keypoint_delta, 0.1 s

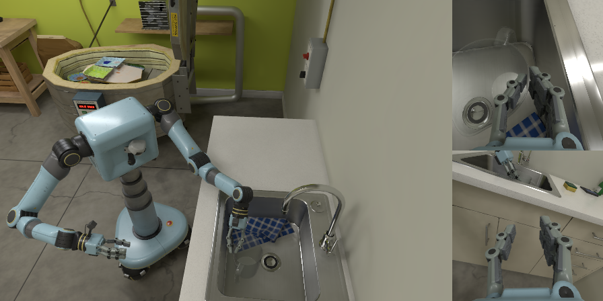R -398 1082 614, 98 18 -8, -2 -34 -94, 39. L 23 1138 637, -16 71 -68, -96 5 27, 3. Camera 2031, -1 68 74, 100 1 0

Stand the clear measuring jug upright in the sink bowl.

R500500500 L509510489508499498499499501
